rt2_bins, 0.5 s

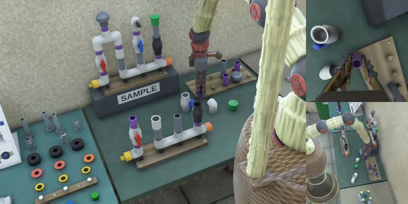R 664 10 62, 0 -1 -100, 95 -32 0, 26. Base. Camera -493 565 1087, 73 -21 -65, -34 -94 -9

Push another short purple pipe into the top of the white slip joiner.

0 128 128 129 128 128 128 255 128 128 128
